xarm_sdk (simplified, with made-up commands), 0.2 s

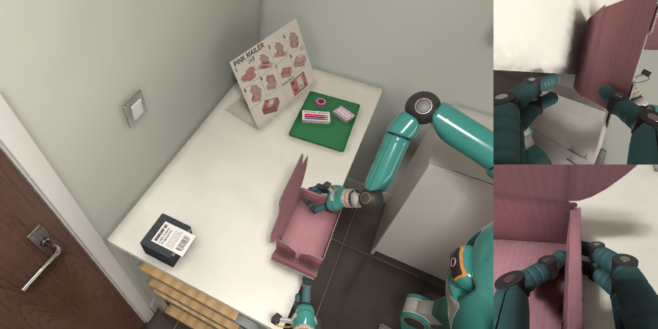R 597 -139 829, 79 -8 -61, 5 -98 19, 4, tips 0 -17 143, 12 5 146, -12 2 142. L 497 188 859, 27 -83 -49, 14 -47 87, 49, tips 0 37 146, 12 -29 147, -12 -29 146. Base. Camera 487 572 1880, 28 -55 -78, -89 -45 0
right.set_servo_cartesian([596.8, -138.8, 829.0, 163.0, -50.1, 15.9])
right.set_gripper_position(24)
right.move_thumb(0.0, -17.3, 143.1)
right.move_index(11.5, 4.6, 145.9)
right.move_middle(-11.5, 2.2, 142.1)
left.set_servo_cartesian([497.1, 188.1, 859.2, 119.1, -0.7, 17.5])
left.set_gripper_position(329)
left.move_thumb(0.0, 36.8, 146.3)
left.move_index(11.5, -29.1, 146.7)
left.move_middle(-11.5, -29.1, 146.5)
base.move(0.0, 0.0, 0.0)

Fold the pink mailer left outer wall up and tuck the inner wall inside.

right.set_servo_cartesian([597.5, -140.2, 820.2, 160.2, -51.9, 17.6])
right.set_gripper_position(0)
right.move_thumb(0.0, 4.7, 132.7)
right.move_index(11.5, -18.2, 133.4)
right.move_middle(-11.5, -7.1, 136.7)
left.set_servo_cartesian([511.9, 164.6, 871.1, 119.6, -0.6, 9.0])
left.set_gripper_position(315)
left.move_thumb(0.0, 33.8, 146.3)
left.move_index(11.5, -29.5, 147.0)
left.move_middle(-11.5, -29.5, 146.7)
